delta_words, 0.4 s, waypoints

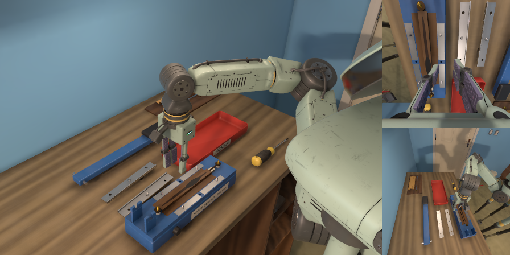R -13 674 797, 1 100 2, -75 0 66, 32. Base. Camera 793, 2 57 82, 100 -4 0

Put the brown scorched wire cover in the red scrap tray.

R right 28 down 1 near 45 tipnear 1 tipleft 1 B500500500
